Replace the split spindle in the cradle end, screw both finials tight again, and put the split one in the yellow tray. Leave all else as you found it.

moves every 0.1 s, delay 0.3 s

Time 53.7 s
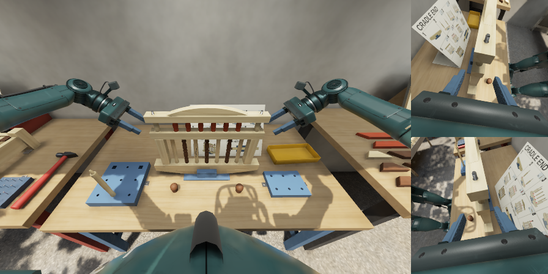C541 R564582358424565499499500600064e615547284 L438582357576565500500500400064e384537284 E500542

hold
hold
hold
hold
R496504501 L504503499
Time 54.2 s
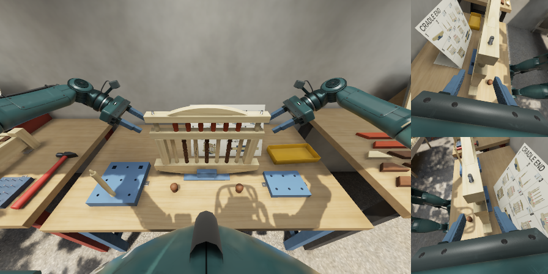C541 R564582358423564499499500600064e615547285 L438582358577564500500500400064e384538284 E500542

R491509502501501500488 L509508499499500500488
R484515502 L516514499
R481518502 L521518499500501500500
R479519501e495505504 L522518499
R480517500 L520517499
R486512500 L515513500
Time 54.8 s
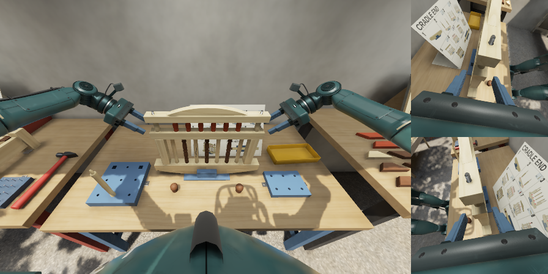C541 R559587359423564500500500600052e613549286 L443586357577564500500499400052e385540286 E500542

R492507500 L510508500
hold
hold
L500500500
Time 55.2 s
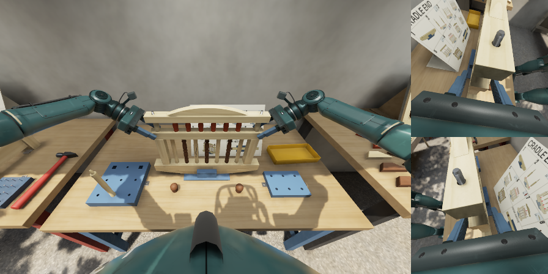C541 R552593359424564500499499600052e612551287 L450592357577564499499500400052e387542287 E500542

R500500500500500500460 L500500500500500500460
R500500500500500500460 L500500500500500500460
R500500500500500500460 L500500500500500500460
R500500500500500500460
R500500500500500500490
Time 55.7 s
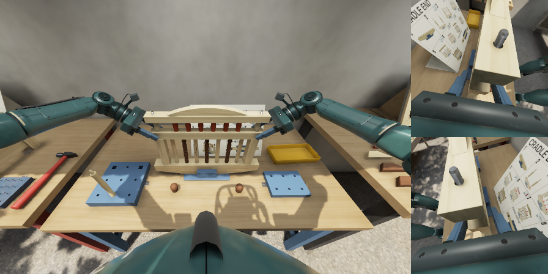C541 R552593359424564500500499600047e612551287 L451593357577564499499500400052e387542287 E500542

R500500500500500500490 L500500500500500500460
R500500500500499500490 L500500500500500500490
L500500500500500500490
R500497500 L500497500500501500490
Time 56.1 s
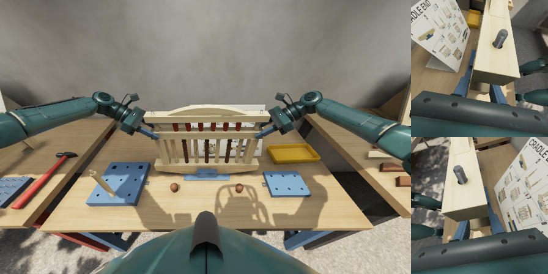C541 R552593359424564500500500600036e612551287 L451593357577564500500500400036e387542287 E500542

R500492500 L500491500
R500486500 L500485500
R500482499 L499482499
R500484499 L499485499
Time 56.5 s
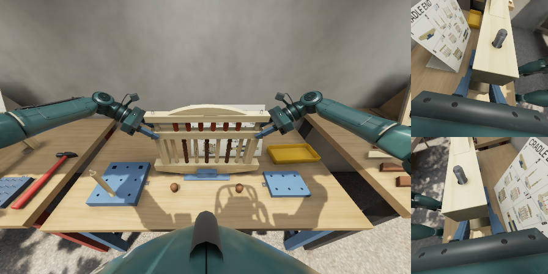C541 R552593359423564500500500600036e612551287 L451592357577564500500500400036e386542287 E500542

R501490500 L500490499
R501496500 L500496499
hold
R500499499
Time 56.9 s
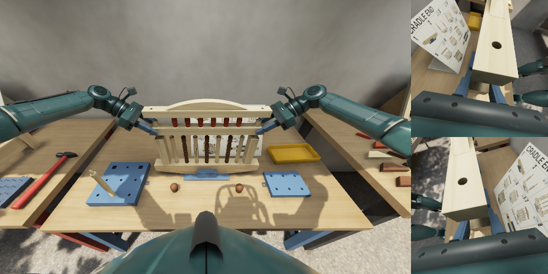C541 R551587359423564500500500600036e612548287 L451586357577564500500500400036e386539287 E500542

hold
hold
hold
hold
R501499498
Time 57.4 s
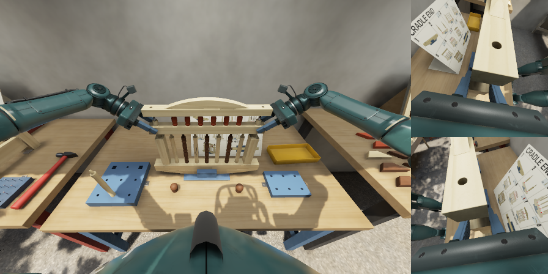C541 R551586359423564500500500600036e612548287 L451586357577564500500500400036e386539286 E500542

hold
L499499499
hold
L499499499
R501498500 L499498499
R501492499 L499492499
R501483499 L499483499
R501470499 L499470499e500485499
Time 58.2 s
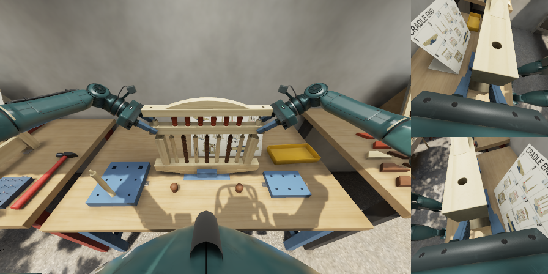C541 R551586359423564500500500600036e613548286 L451586357577564500500500400036e386539286 E500542

R501460499 L499459499
R501453499e500479501 L499452499
R501453498 L499452498
R501456492 L499456493
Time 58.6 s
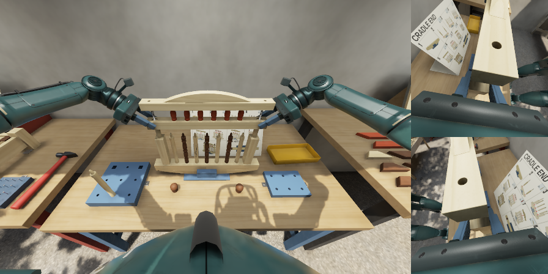C541 R551575359423564500500500600036e613544287 L451575357576564500500500400036e385534286 E500542

R501466483 L499465484
R502479469 L499478469
R502493457 L499491457e477499470
R502508451 L499507451e475505465
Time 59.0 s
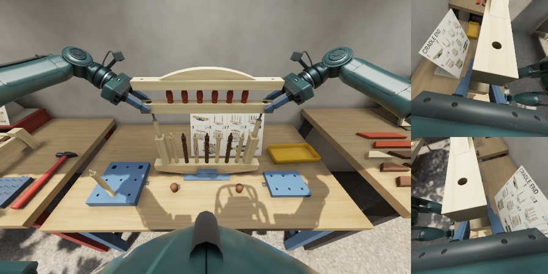C541 R551558356423564500500500600036e614537285 L451558354576565500500500400036e384528283 E500542

R503519452 L500519453e478509466
R503531456 L500530456e481514468
R504537460 L500536460e484516470
R504540461 L501539461e487514472
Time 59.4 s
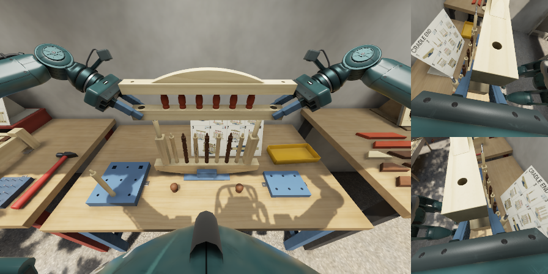C541 R552560338423564501500499600036e625539271 L452560336576565501501500400036e374530270 E500542

R504541461 L501541461
R504541463 L500541463
R503544466 L500544466
R503547475 L500547475
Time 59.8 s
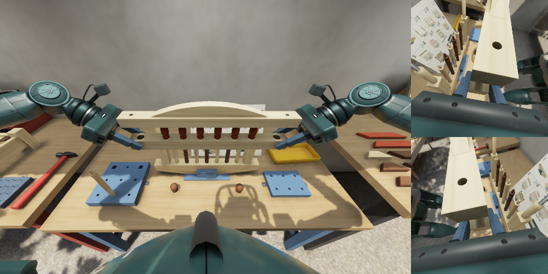C541 R553576322423564501500499600036e631542256 L453576320576565501501500400036e369535257 E500542

R502551484 L499551483
R501553492 L499553491
R501554495500499501500 L499555495
R501556497e496513513 L499557496e506511519
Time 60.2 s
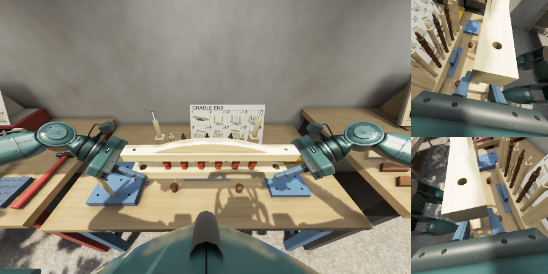C541 R553596311424564500500499600036e633544248 L453596309577564500501500400036e367540252 E500542

R501556497e494515516 L499557496
R500555498 L499556496
R500556497 L499556495
R500555497 L499556495
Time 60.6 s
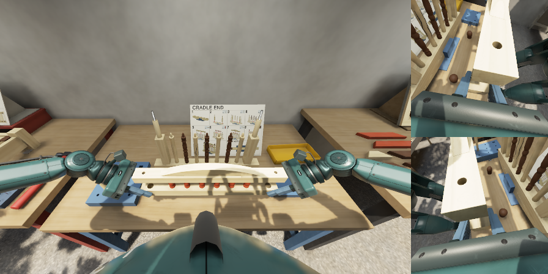C541 R553620310423564500500500600036e631550253 L453619307577564500501500400036e369545258 E500542

R500552498 L500553496
R501543498 L500545496
R500533499 L500535497
R500524500 L500526498e507521500
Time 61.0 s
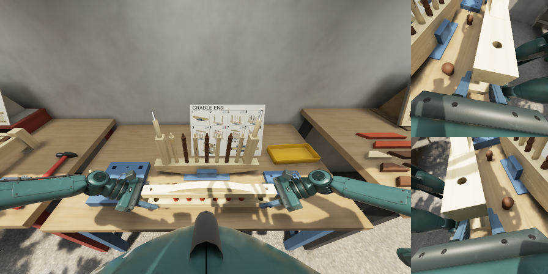C541 R553643308423564500499500600036e627561259 L453642306577563500501500400036e373556265 E500542

R500519500e494509507 L500520498
R500513500e495506506 L500515498
R500508501e497503503 L500509499
Re499501501
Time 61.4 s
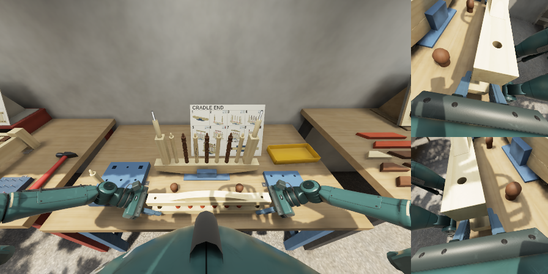C541 R554655308423564499499500600036e623567262 L453653306577563500501500400036e377565265 E500542

L500502498
hold
R500500500
hold
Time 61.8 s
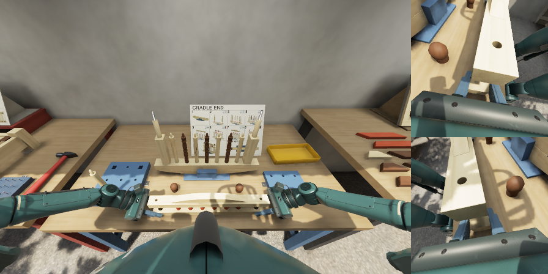C541 R554657308423564499499500600036e623569262 L453656306577564501501500400036e377567266 E500542

hold
R500500500500500500522 L500501498500502501522
hold
hold
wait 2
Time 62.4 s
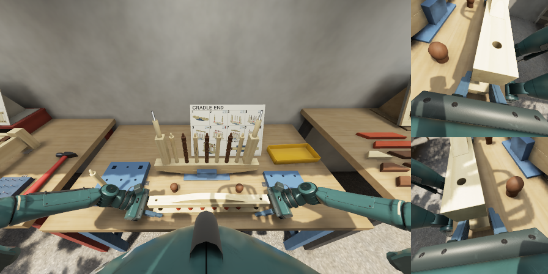C541 R554657308423564500499500600050e623569263 L453656305577564500500500400045e377567266 E500542

hold
hold
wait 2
L500500501
hold
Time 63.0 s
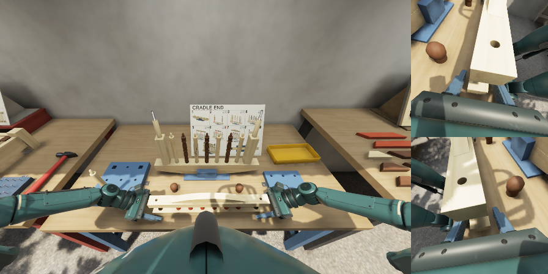C541 R554657308423564499499500600058e623569263 L453656305577564499499500400058e378567266 E500542

L500500501
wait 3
R505494500 L494494501501498503500
R512486500 L486487501504497508500
R521475500 L475479502507495514500
R526468500 L468473502509494518488
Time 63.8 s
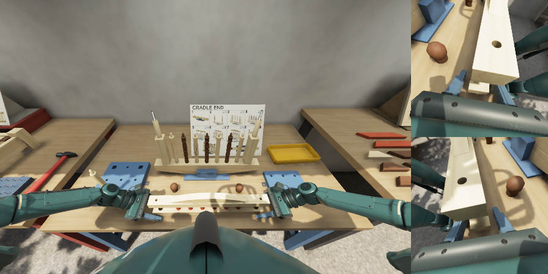C541 R554657308423564499499500600058e623568262 L453656306576565499499500400058e377566266 E500542

R527466500501500500500 L467473502510497520500
R524469500 L470477501511501519500
R522471500500499500479 L471481501512504520500
R514472502504497497500 L469484500514510524500e492492473
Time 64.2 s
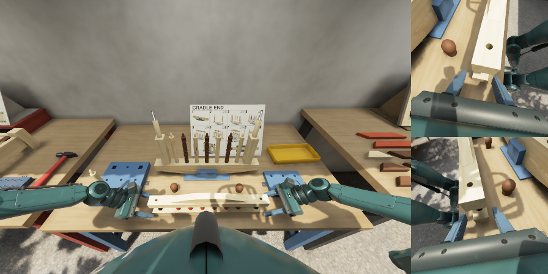C541 R563646308423564500499499600058e628559256 L442647306561579512505511401052e370550260 E500542

R504472504508495493500 L465486500517517529500
R488473507513491489500 L461487500519521533500
R472474511519486484500 L459484502522525536500
R461476513524484481500 L461482504523526537500
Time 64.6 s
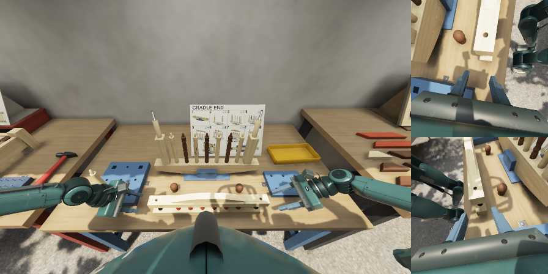C541 R570633309425567501497495600045e631552250 L429639306535591524488529405046e366545249 E500542

R456476514526483480500 L464480507525526538500
R457476515526483480500e491500529 L468479509525526537500
R458475517526484480500e487500537 L471478510525526536500
R458475517526484479500 L473478509524525534500
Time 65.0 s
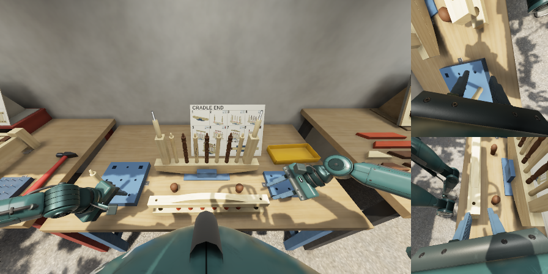C541 R558623313442581509473471592037e631550254 L413632307500589546439537430046e365543239 E500542

R458475517526484479500 L477480508523522530500
R456477520527483480500 L483483507518518524500e499495491
R456483524527483480500 L491490504511511515500e500496497
R455491527527483479500 L496495502506506507500e499498499
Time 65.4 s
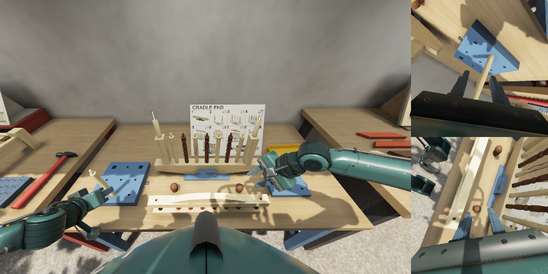C541 R539612320463589528441454567037e623550272 L401623311484562577406515469046e365541230 E500542

R454498530527483479500
R453502532528483479500e443508541 L499499501
R454503531527482479500e442505533
R453503531527482478500e444503527
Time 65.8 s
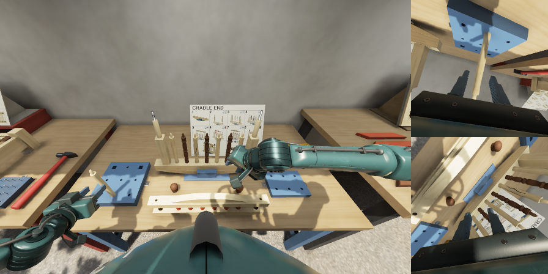C541 R520606330479581554415457530037e603553294 L397619312486547587401500484046e365541229 E500542

R455503529526483479500e445500521
R461503525522486482500
R474502517515490488500
R486502510509494493500
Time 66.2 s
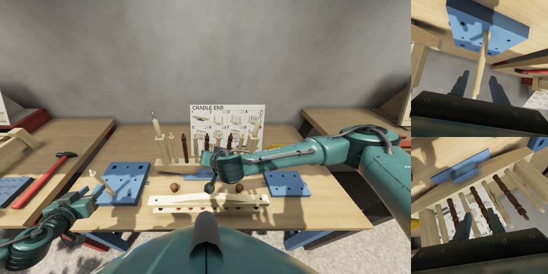C541 R500607343483561578402482493037e579555306 L397619312486547587401500484046e365541229 E500542

R495502505
hold
hold
hold
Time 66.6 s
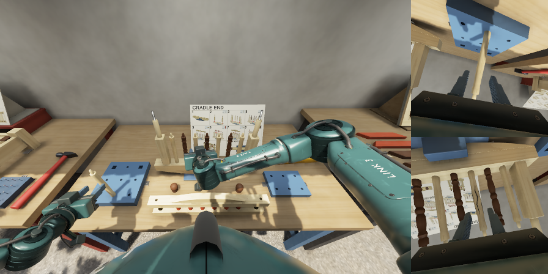C541 R490607350481547586402500479037e570555308 L397619312486547587401500484046e365540229 E500542

hold
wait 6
R500504503 L500504502
R501508507 L499508505
R500512512 L499513510499499501500
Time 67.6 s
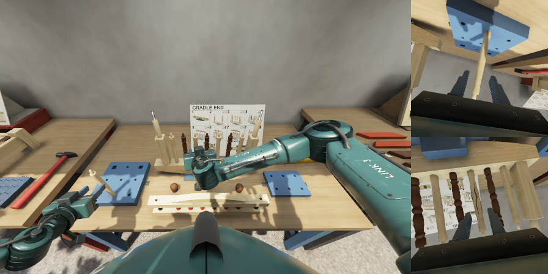C541 R490608350481547586402500479037e570555308 L397619312486547587401500484046e365540229 E500542

R499514515e495503500 L498515514
R498514516 L498515517
R497512515 L497513516
R498508511 L498509512
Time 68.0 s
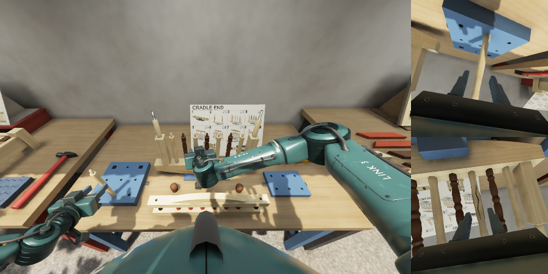C541 R490612354482547586402500479037e569557308 L397624316485548587401499484046e365543236 E500542

R498504507 L498506507
R499501503 L499502503
L500500501
hold
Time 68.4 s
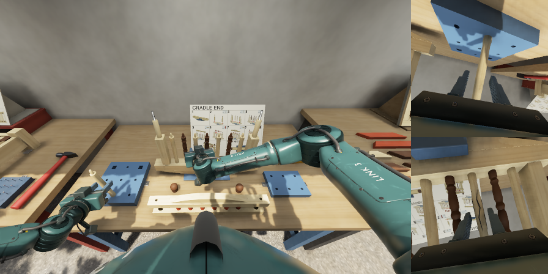C541 R489616359481547586402500479037e567559308 L396628321485548587401499484046e365546242 E500542

R500500500500500499463 L500500500500500499460
L500500500500500499460
R500500500 L500500500500500500460
L500500500500500500464
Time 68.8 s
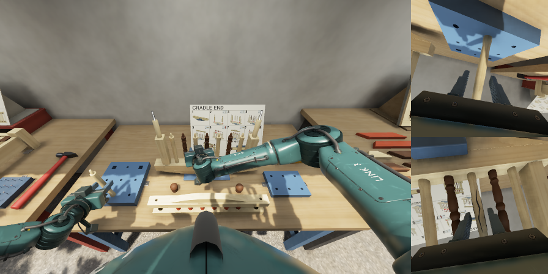C541 R489616359482547586402501479033e567559308 L396628321485548587401500484045e365546242 E500542

hold
hold
R500499500 L500499500
R500492500 L500492500
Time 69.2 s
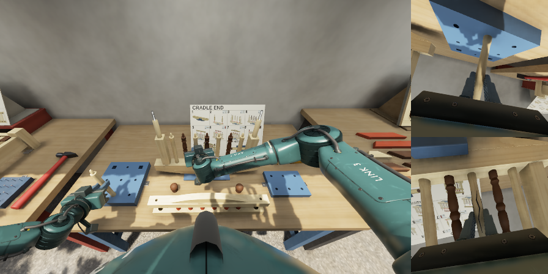C541 R489616359482547586402501479018e567559308 L396628321485548587401500483018e365546242 E500542

R500484500 L500484500
R500481500 L500481500
R500485500e502489502 L500484500
R500491500e500491502 L500491500
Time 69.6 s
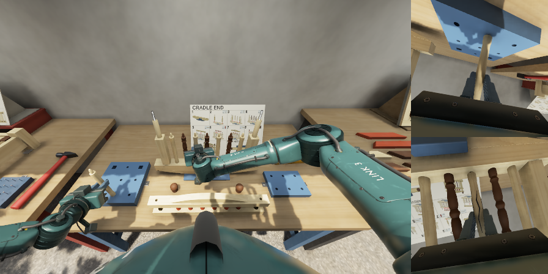C541 R489613359482547586402501479018e568557308 L396625321485548587401500483018e365545239 E500542

hold
hold
hold
hold
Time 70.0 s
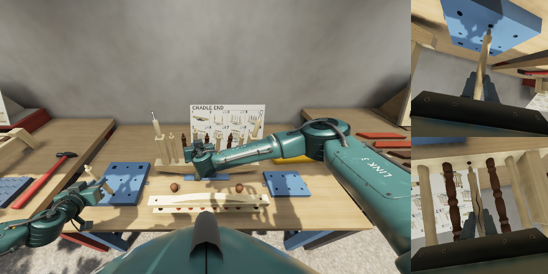C541 R489609359482547586402501479018e568554309 L396621321486548587401500483018e365543236 E500542

R500499500
R500497500
R500494500
hold
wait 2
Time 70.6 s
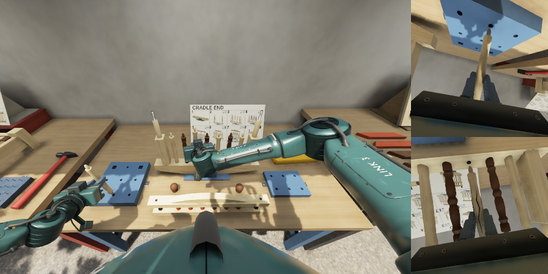C541 R489607359482547586402501479018e569553309 L396621321486548587401500483018e365543236 E500542

R502498494 L506495504
R504496487 L514489508500501500500
R509493477499501501500 L525481514500502500500
R516493471498502502500e517498497 L534475518500502500500
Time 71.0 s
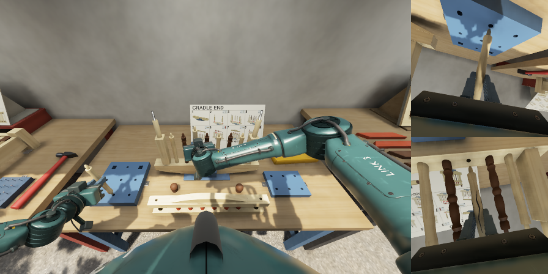C541 R489607358482547586402501479018e569553309 L397620322486548587401500484018e365543236 E500542

R529498474496504503500e527498494 L540470522500502500500
R541503481493507505500e535499490 L542470522500503500500
R550508487491509507500e544499485 L543472521500503500500
R555510490490510508500e549500479 L545476519500503500500
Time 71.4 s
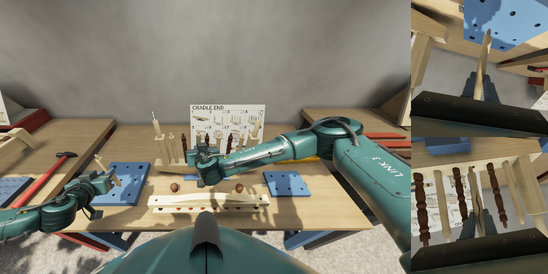C541 R496604348483549585402498482018e576552307 L409611329488548587401500486018e366545243 E500542

R556511492489511508500e549498475 L549485514500505500500
R556511491489511509500e550496470 L554493510501506500500
R556511491489511509500e547495466 L556499507501506500500
R556511491489511508500e545492463 L556501505500506500500
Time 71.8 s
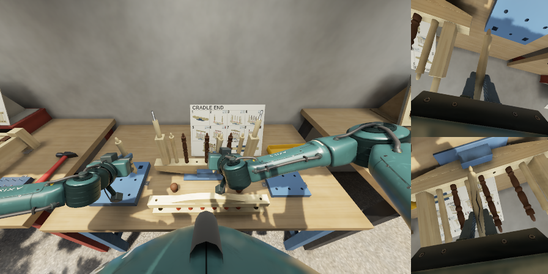C541 R518608343489559580401485497018e596552299 L428601337493548587400500492018e370547259 E500542

R556511492489511508500e541491460 L557502505500507500500
R556512492488512509500e537491458 L558502505500507500500e537511544
R553516493484515513500e530491460 L557502505500507500500e540510540
R553520496480520516500e524491465 L557501506500507500500e542510535
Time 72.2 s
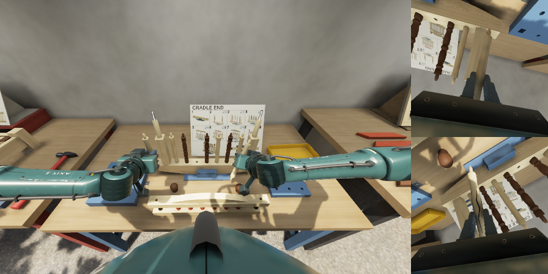C541 R542613339492570571405474516018e615549284 L452601340501547588400500501018e381552280 E500542

R551524498476524518500e516492473 L552504508500506500500e540510529
R549526499473526520500 L545506513500505499500e537508523
R548526499472527522500 L534510521500503499500e531506517
R547525499472527522500 L524512527
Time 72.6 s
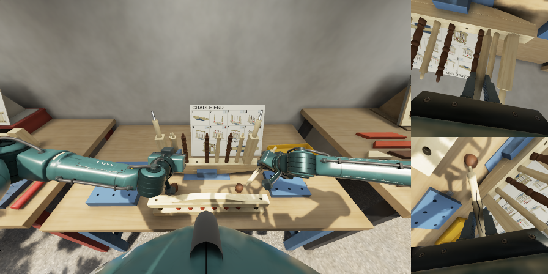C541 R565621337492586551421463550018e626545269 L476602343509547588401499510018e399556295 E500542

R545526500472527522500 L516512529500501500500
R542527501472527522500 L510510528
R536527503475524520500 L505506521
R531526504479521518500 L501502514
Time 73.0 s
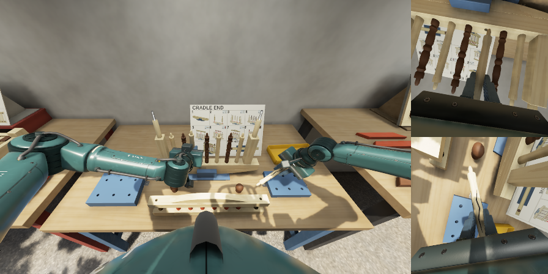C541 R585632337477595520460472587018e627546266 L487607353511547587401500513018e409559301 E500542

R522521504485516513500 L500500508
R514515504490511508500
R506507502496505503500
R502502501499502501500 L500500500
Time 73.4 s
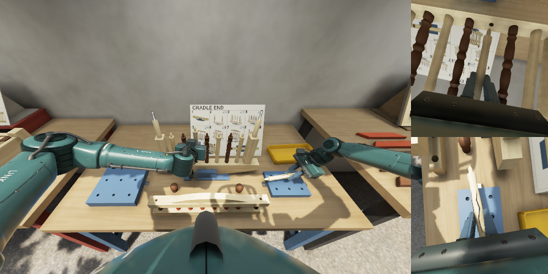C541 R599643338456590501494496600018e622554273 L488608360511547587401500513018e411559302 E500542

R501500500
hold
hold
hold
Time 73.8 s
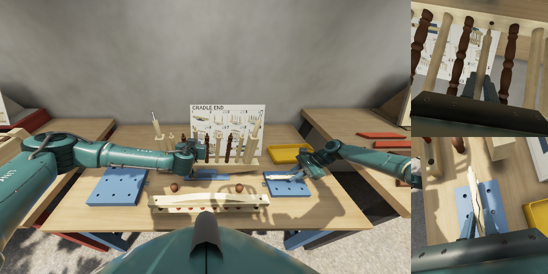C541 R600644338453588500498499600018e620557275 L488608360512547587401500513018e411559302 E500542

hold
R501502500 L500501499
R502505500499501500500 L499502498
R504510500 L499504498
R505513500 L499505498
R504514499500501500500 L499507498e502500501
R502513499 L499508498e502500501
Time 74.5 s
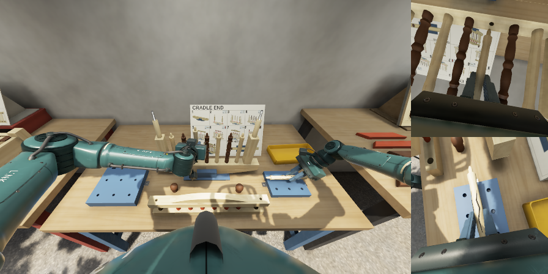C541 R601646338453588500499500600018e619558276 L488609360512547587401500513018e411560301 E500542

R501510500 L500507499e502503500
R500508500 L500506499
L500504500
hold
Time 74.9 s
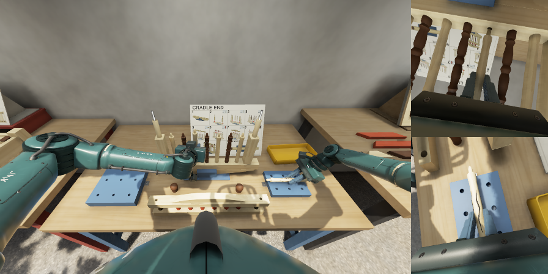C541 R602651338453588500500500600018e617561277 L488611359511547587401500513018e412560302 E500542

hold
hold
hold
R500502500500500500510 L500503500
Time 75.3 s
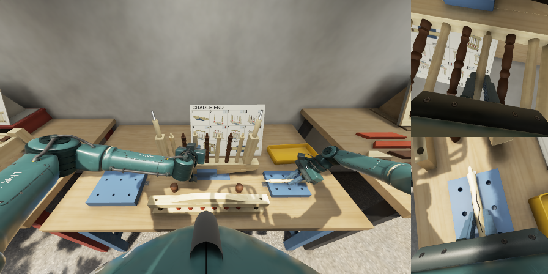C541 R602652338454589500500500600018e617562277 L488613359512547587401500513018e412561301 E500542

R500502500500500500505 L500506500
L500509500
L500508500
L500506500
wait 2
